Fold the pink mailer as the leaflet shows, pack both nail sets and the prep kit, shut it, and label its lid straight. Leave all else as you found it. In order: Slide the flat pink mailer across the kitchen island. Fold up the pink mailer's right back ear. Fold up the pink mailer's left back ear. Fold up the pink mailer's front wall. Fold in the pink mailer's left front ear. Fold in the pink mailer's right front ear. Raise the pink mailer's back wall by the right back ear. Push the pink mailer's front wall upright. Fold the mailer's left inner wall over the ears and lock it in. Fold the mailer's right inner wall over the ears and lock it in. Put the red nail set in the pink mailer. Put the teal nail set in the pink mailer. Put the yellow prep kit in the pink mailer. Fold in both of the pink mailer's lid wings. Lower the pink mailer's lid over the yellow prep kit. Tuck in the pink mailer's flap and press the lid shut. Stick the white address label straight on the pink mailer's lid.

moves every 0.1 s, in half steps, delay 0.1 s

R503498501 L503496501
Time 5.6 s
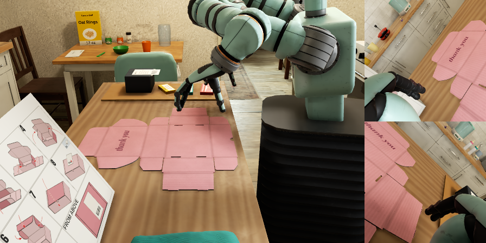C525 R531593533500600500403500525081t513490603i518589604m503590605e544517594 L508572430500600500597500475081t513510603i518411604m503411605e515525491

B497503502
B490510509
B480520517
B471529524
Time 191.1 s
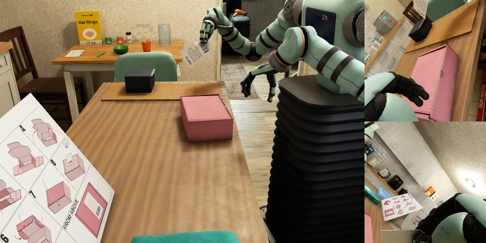C525 R523564574477575439474434429000t513536604i518544605m504545604e584592648 L554586483496600503579505439058t512496604i518426605m503426605e623568418

R502496499500498500500
hold
hold
hold
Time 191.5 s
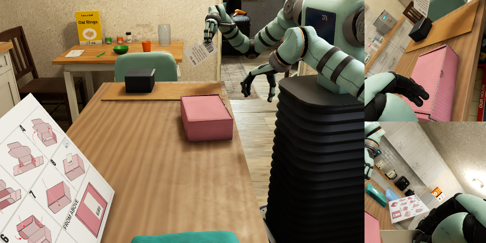C525 R524564572479577440475436427000t513536604i518544605m504545604e583590649 L554586483496600503579505439058t512496604i518426605m503426605e623568418

R501496502
hold
hold
R503496501
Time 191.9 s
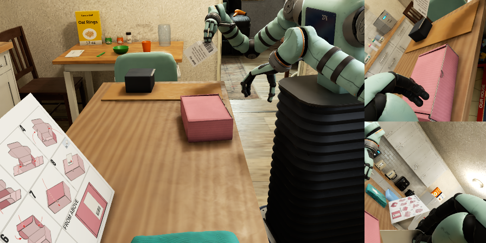C525 R524564572479577439475436427000t513536604i518544605m504545604e583590649 L554586483496600503579505439058t512496604i518426605m503426605e623568418

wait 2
B499503499
B496513497
R503496497 B492526495
B488539493
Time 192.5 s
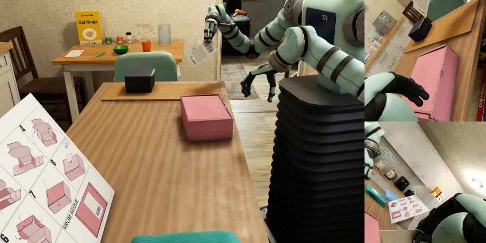C525 R525564571479576439474435428000t513536604i518544605m504545604e586590644 L555586481496600503579505438058t512496604i518426605m503426605e625568412

B485549491
B484555490
B484556489
B484554489
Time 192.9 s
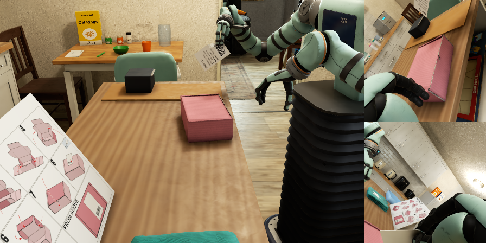C525 R537563551477577440473436428000t513536604i518544605m504545604e599590624 L564586461496600504577506436058t512496604i518426605m503426605e631568391

B485549490
B487541492
B491530495
B495516497
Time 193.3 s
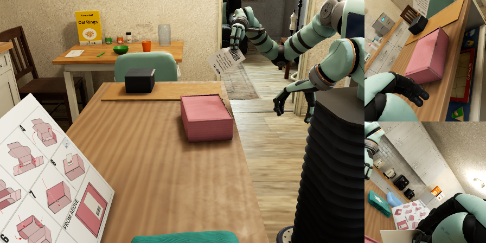C525 R546563535475577441471436429000t513536604i518544605m504545604e610590608 L571586444496600504575506434058t512496604i518426605m503426605e635568375

Rm499498500
hold
hold
hold
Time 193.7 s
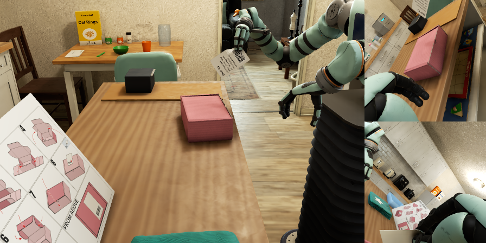C525 R547564534475577441470436429000t513536604i518544605m503545605e611590607 L571586443496600504575505434058t512496604i518426605m503426605e635568374

hold
hold
hold
hold
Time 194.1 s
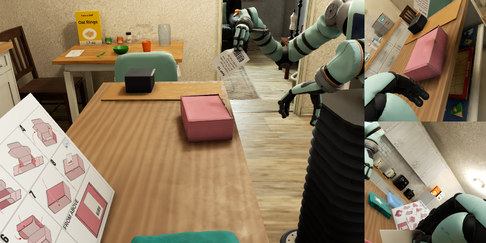C525 R547563534475577441470436429000t513536604i518544605m503545605e611590607 L571586442496600504575506434058t512496604i518426605m503426605e635568373

hold
hold
R480510483489508506500 L475490521t500497500i500502500m500501500
R456522468476516510500 L449484539t501492500i500505500m500502500
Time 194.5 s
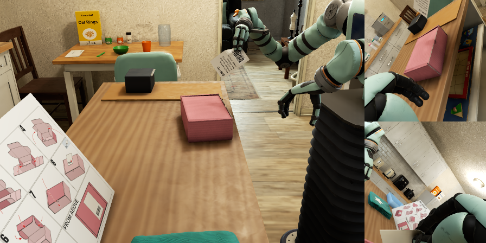C525 R547563534475577441470436429000t513536604i518544605m503545605e610590607 L571586443496600504575505434058t512496604i518426605m503426605e635568373

R447528464472520511500 L437482547499498498500t500495500i500505500m500505500
R447528464472520511500 L436482550t500495500i500506500m500505500
R449528464472520511500 L439480551t500497500m500505500e421502550
R451528463472520511500 L440480550498500501500t500496500i500505500m500505500e426500553
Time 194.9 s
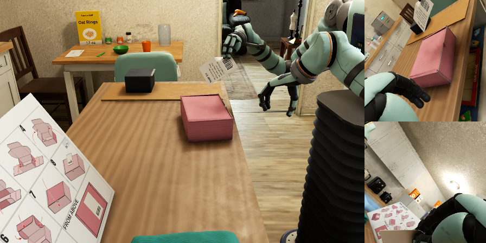C525 R535569526462562431467422447000t513536604i518544605m503545605e613603591 L558583452498600503575504434047t513490604i518431605m503430605e617568381

R454532466475518512500 L440480548498498501500t500496500i500504500m500505500e430494556
R460536473479514513500e512520439 L440480548t500496500i500505500m500505500e436492556
R472542486486508515500e510508478 L438480549t500496500i500504500m500505500e440490557
R484542497493502513500e507504496 L438480549500498500500t500496500i500504500m500505500e443488560
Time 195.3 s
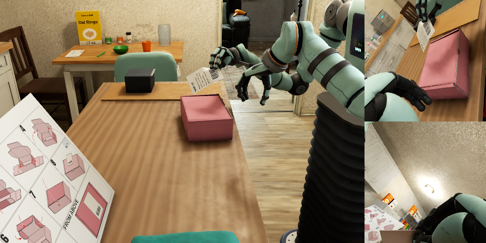C525 R525576519449544427469411467000t513536604i518544605m503545605e616610573 L544580462498600502576502435037t513486604i518436605m504436605e602566392

R494526502498500507500e501500497 L439480551i500504500m500505500
L439480551t500497500i500504500m500505500
L440482548498500501500t500496500i500504500m500505500
Rt502506497i499493496m501497498 L439482547t500494500i500504500m500505500
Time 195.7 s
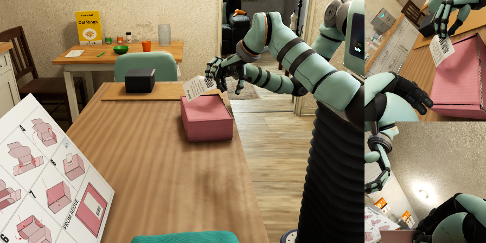C525 R522582518445539426475408470000t513536604i518544605m503545605e617610572 L528576474499600501576501435027t513481604i518442605m504442605e588561409

L437480547t500496500i500504500m500505500
L438480549500498500500t500494500i500504500m500505500
L440482548t500496500i500504500m500505500
L443482545499498503500t500496500i500504500
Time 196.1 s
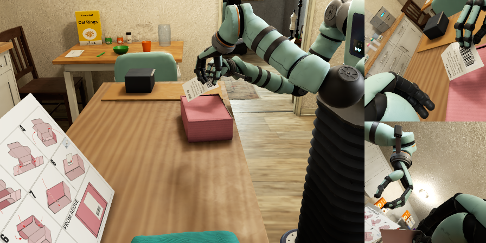C525 R522582518446539426475408470000t513536603i517544604m504544604e617610573 L516573483501600500577500436017t513476604i518446605m504448605e582556420

L467488527t500496500i500504500
L490494509t500499500i499500500
L501496497t500495499i500503499m500502499
Lt499499500i500501500m500501500
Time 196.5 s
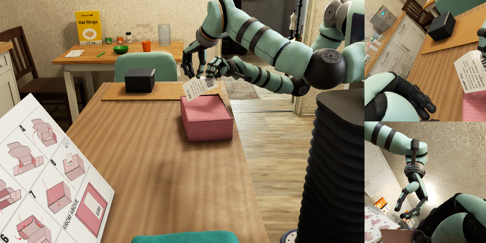C525 R522582518446539426475408470000t513536603i517544604m504544604e617610573 L507571490500600499577500436009t513472604i517450605m504451605e578551430

Lt500497499i500502499m500501499
Lt501492497i500505498m500503499
R502500499494504495500e503502501 L502502508500496500500t500500501i500500501m500499500
R501504497487510485500e511504509 L504508520500490500500t500499500i500500501m500500501
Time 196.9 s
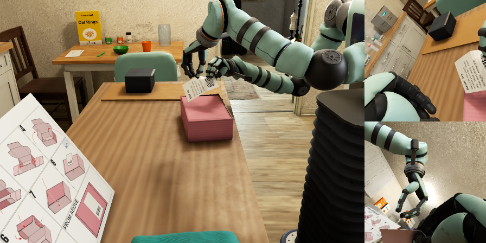C525 R522582518446539426475408470000t513535603i517544604m504544604e617610573 L507571489500600500577500436002t513468603i517453604m504453604e578551430

R503508497483516480500e517504507 L507514527500486500500t500495498i500503499m500501499
R503510497481518479500 L507514529500486500500t499502500i500499500m500499500
R503510497481518479500e521508493 L505514530500486500500
R503510495481516479500e516506499 L505516530501484502500t499505502m500498501
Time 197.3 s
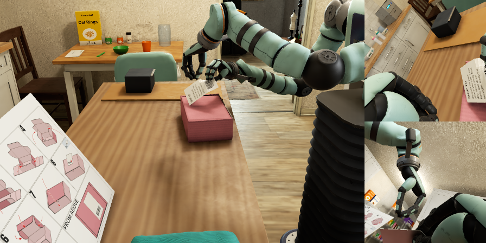C525 R522584518443538427460410485000t513535603i517544604m504544604e621612573 L508574495500600499583499444000t513465602i518454604m504453604e578552433

R505516496485512486500e514504506 L505516528501484502500
R510530499491506497500 L505516530500486500500t500501501
R511538501495502504500 L505516530500486500500
R511538501497500505500 L505514530500484500500
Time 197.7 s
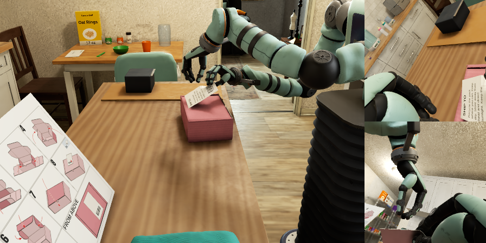C525 R523589517441536428450414498000t513535603i517544604m504544604e625613574 L508578501500600500589500454006t512470604i518452605m504452605e578554439

R512534498498498507500 L505514528500484500500
R510528499499498509500e516506457 L505516528501486502500
R508520499500500506500e508502479 L505512522501488502500
hold
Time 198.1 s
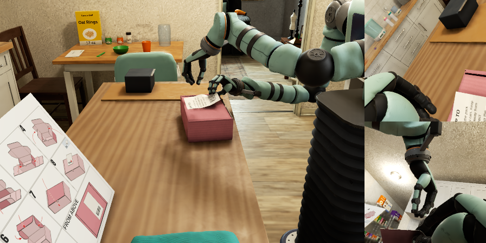C525 R525597518439531427454411500000t513535603i517544604m504544604e631615566 L509583508500600500593500464006t512470605i518452605m504452605e578554445

hold
hold
hold
hold
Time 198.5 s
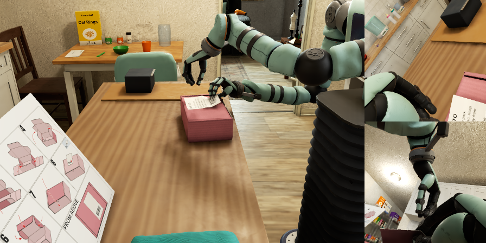C525 R525598518439531427455411500000t513535603i517544604m504544604e631615565 L509583509500600500594500467006t512470605i518452605m504452605e578554446

hold
R503498497
L501496497
hold
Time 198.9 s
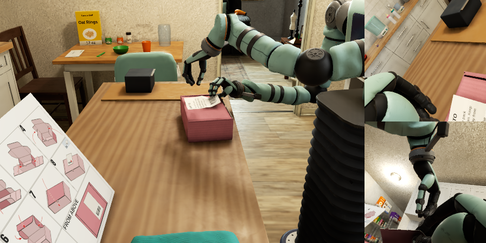C525 R525599517439531427455411500000t513535603i517544604m504544604e631615565 L509583509500600500594500467006t512470605i518452605m504452605e578554446

hold
hold
R501496497 L507536508
Re494498508 L507572517
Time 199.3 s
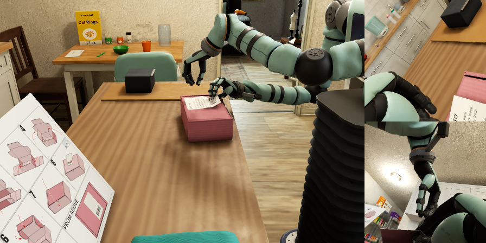C525 R525599517439531427455411500000t513535603i517544604m504544604e631615565 L508584509500600500594500467006t512470605i518452605m504452605e578554446

L505570515
L506552511
L505536503
L504524499
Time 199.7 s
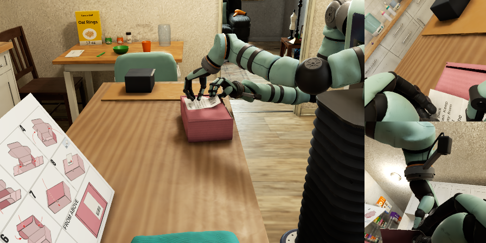C525 R525599517439531427455411500000t513535603i517544604m504544604e631615566 L509600513500600500594500467006t512470605i518452605m504452605e581562449

L504518499
L504516499
L501514497
Rt502508498i500494498m500501500 Lt501501500
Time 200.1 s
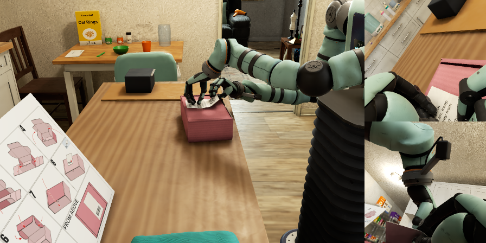C525 R525599517439531427455411500000t513534604i517544604m504542603e631615566 L510602513499600500594500466005t512469604i518452605m504452605e581563449

hold
Lt502502500
L501512497
Lt502501501
